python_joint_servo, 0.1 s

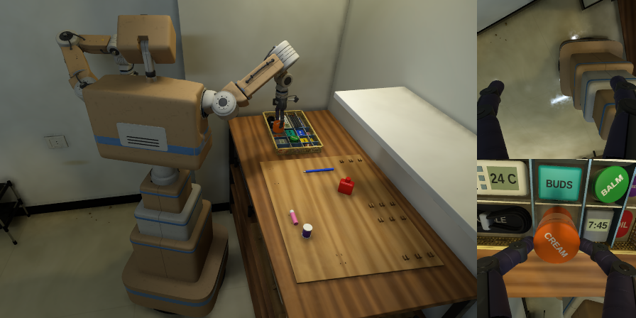R joints -39 138 14 95 -48 30 -67, 395 -471 94, 0 0 -100, -95 -32 0, 49, tips 0 -33 146, 0 33 146. L joints 127 44 -102 131 -83 26 -94, 306 271 165, 0 0 -100, 0 -100 0, 126, tips 0 75 146, 0 -74 147. Torso joints 416. Base. Camera -973 -532 882, 78 15 -60, 20 -98 1
right.servo_j([-0.686, 2.404, 0.238, 1.663, -0.836, 0.517, -1.178])
right.gripper.move(0.049)
right.move_thumb(0.000, -0.033, 0.146)
right.move_index(0.000, 0.033, 0.146)
left.servo_j([2.215, 0.771, -1.776, 2.288, -1.453, 0.460, -1.637])
left.gripper.move(0.126)
left.move_thumb(0.000, 0.075, 0.146)
left.move_index(0.000, -0.074, 0.147)
torso.move(0.416)
base.move(0.000, 0.000, 0.000)

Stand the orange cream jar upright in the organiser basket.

right.servo_j([-0.706, 2.397, 0.239, 1.667, -0.823, 0.496, -1.174])
right.gripper.move(0.035)
right.move_thumb(0.000, -0.017, 0.142)
right.move_index(0.000, 0.009, 0.140)
left.servo_j([2.214, 0.770, -1.776, 2.287, -1.453, 0.460, -1.638])
